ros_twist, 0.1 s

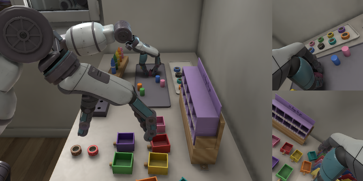R 684 -154 228, 0 0 -100, 100 0 0, 119, tips 21 -14 152, 30 130 154, 6 130 155. L 780 476 30, 4 2 -100, -96 -29 -4, 11, tips 21 -39 153, 34 -69 155, 9 -72 154. Base. Camera 752 -498 554, -4 83 -55, 100 2 -4

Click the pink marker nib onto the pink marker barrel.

right_twist: {linear: {x: 0.000, y: 0.000, z: 0.000}, angular: {x: 0.00, y: 0.00, z: 0.00}}
right_gripper: {position: 0.119}
right_thumb: {thumb_x: 0.000, thumb_y: 0.000, thumb_z: 0.000}
right_index: {index_x: 0.000, index_y: 0.000, index_z: 0.000}
right_middle: {middle_x: 0.000, middle_y: 0.000, middle_z: 0.000}
left_twist: {linear: {x: -0.073, y: 0.091, z: 0.116}, angular: {x: 0.00, y: 0.00, z: 0.00}}
left_gripper: {position: 0.005}
left_thumb: {thumb_x: 0.000, thumb_y: 0.000, thumb_z: 0.000}
left_index: {index_x: 0.000, index_y: 0.000, index_z: 0.000}
left_middle: {middle_x: 0.000, middle_y: 0.000, middle_z: 0.000}
cmd_vel: {linear: {x: 0.000, y: 0.000}, angular: {z: 0.00}}
